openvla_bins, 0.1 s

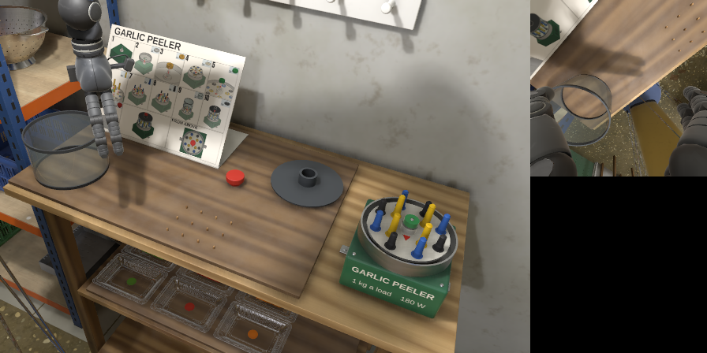R -364 -113 1006, -3 79 61, 37 57 -73, 152, tips 0 -112 163, 15 111 164, -15 110 164. Camera 752, 7 -78 -63

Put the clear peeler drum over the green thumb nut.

111 123 134 129 129 131 255 128 128 128 128 128 128 128 128 128
